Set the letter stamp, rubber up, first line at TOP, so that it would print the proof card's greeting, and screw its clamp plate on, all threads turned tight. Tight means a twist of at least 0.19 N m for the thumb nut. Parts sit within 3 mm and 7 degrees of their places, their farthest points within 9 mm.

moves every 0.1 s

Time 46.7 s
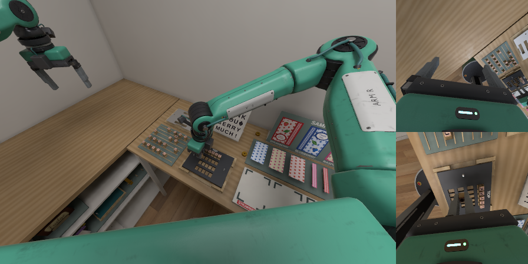C549 R506623324500600499550501586013e593535336 L381569366500600499599500512110e356529278

R545505492
R535509494
R520514497
R507516499
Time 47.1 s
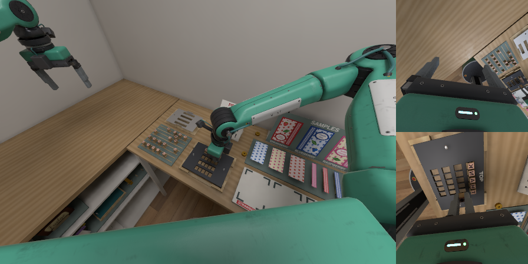C549 R521627321500600499550501586013e607538331 L381569366500600499599500512110e355529278

R501513500
R500508499e496503502
R500504499
hold
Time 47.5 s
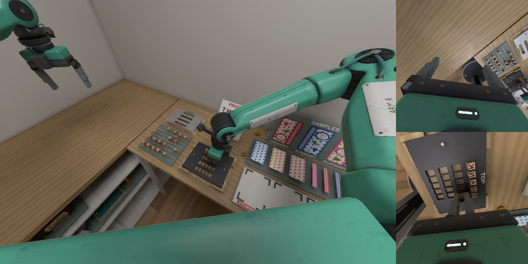C549 R521631321501600499550501587013e606539332 L381569366500600499599500512110e356529278

hold
hold
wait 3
R501501499
R501503499
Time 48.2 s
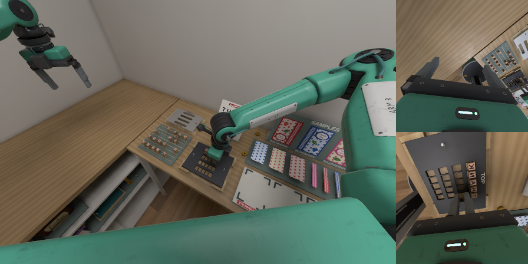C549 R521632321501600499550501587013e606540332 L381569366500600499599500512110e356529278

R501504499
R501504499
R501504499
R501505499
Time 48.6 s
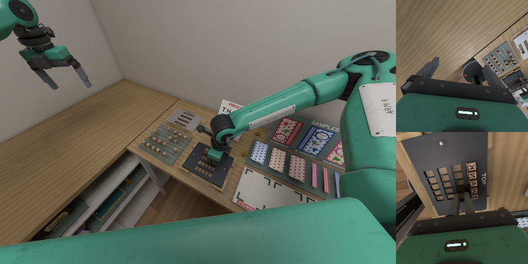C549 R521633321501600499550501586013e606541332 L381569366500600499599500512110e356529278

R501503499
hold
hold
R501500499500501500510
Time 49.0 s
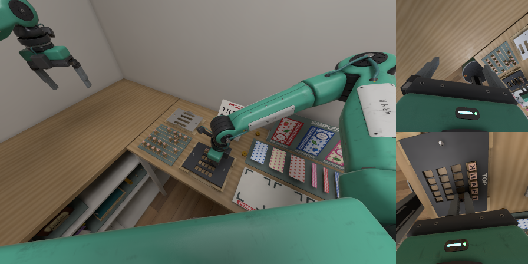C549 R521634321501600499550501587013e606541332 L381569366500600499599500512110e356529278

R501500499500501500508
hold
hold
R500499499
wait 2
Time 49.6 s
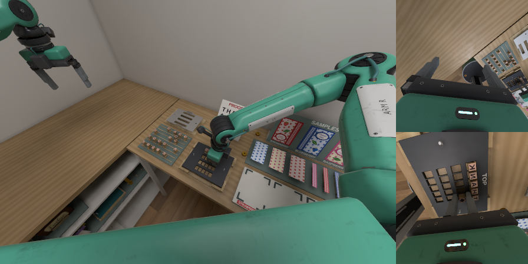C549 R521635321501600499551501586021e606542332 L381569366500600499599500512110e356529278

hold
R501492499500500501504
R499485500
R487482503
